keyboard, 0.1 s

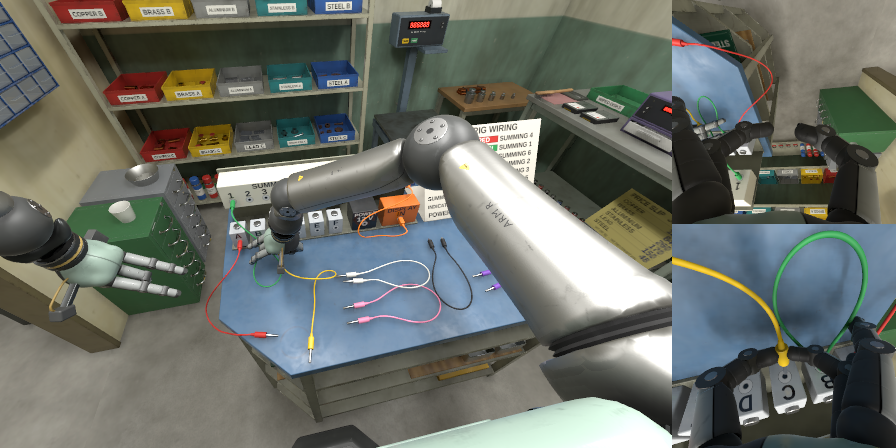R -166 628 479, -25 93 29, -96 -20 -19, 7, tips 0 -15 129, 23 77 146, 0 10 131, -23 84 143. L -416 476 282, 0 98 22, -100 1 -1, 21, tips 0 21 129, 23 -103 129, 0 -18 131, -23 -103 129. Base. Camera 1513, 0 72 69, 100 0 0

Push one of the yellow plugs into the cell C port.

R> w3 x7 L> x1
